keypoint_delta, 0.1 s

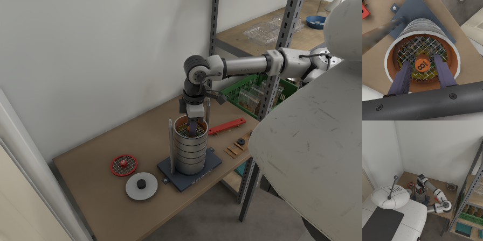R 24 605 614, -6 100 -2, 13 -1 -99, 40. Base. Camera 809, -1 68 73, 100 2 0

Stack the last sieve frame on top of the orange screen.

R500491500 B500500500
